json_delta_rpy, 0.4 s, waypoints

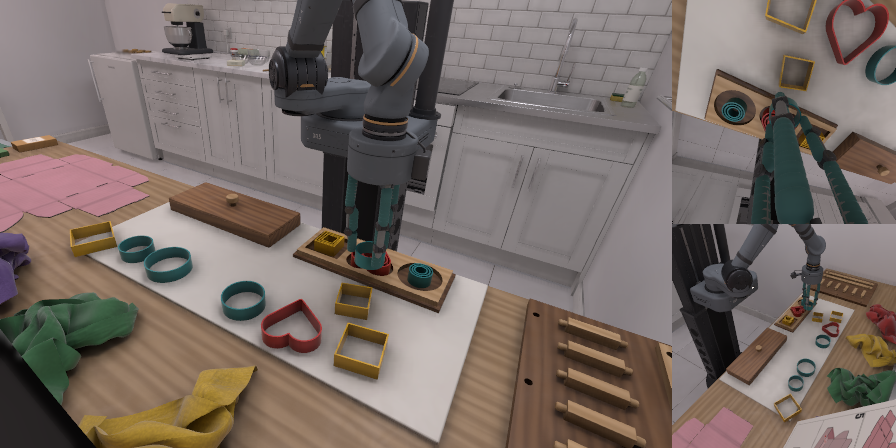R 414 249 92, 0 0 -100, 94 -33 0, 51. Camera 901 440 437, -76 -41 -50, -49 87 4

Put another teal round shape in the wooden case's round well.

{"arm": {"position": {"x": -48.7, "y": 67.3, "z": -5.8}, "rotation": {"roll": 0.5, "pitch": 0.2, "yaw": -0.5}, "grip": 0.36}}
